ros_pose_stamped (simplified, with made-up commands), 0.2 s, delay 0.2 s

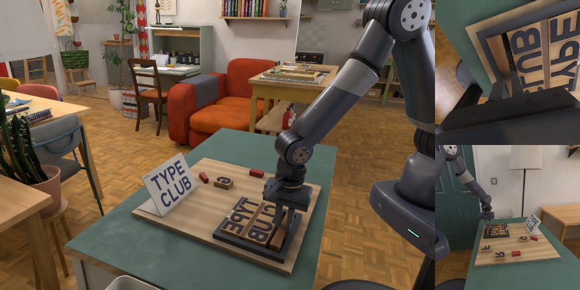R 473 -21 56, -2 -4 -100, 78 -62 0, 17. Base. Camera 781 550 540, -20 -90 -39, -98 21 2
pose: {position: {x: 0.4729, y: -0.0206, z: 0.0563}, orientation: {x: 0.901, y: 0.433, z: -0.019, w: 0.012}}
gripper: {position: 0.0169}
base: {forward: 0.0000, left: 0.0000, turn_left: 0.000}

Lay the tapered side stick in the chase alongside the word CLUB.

pose: {position: {x: 0.4727, y: -0.0193, z: 0.0487}, orientation: {x: 0.901, y: 0.433, z: -0.009, w: 0.005}}
gripper: {position: 0.0099}
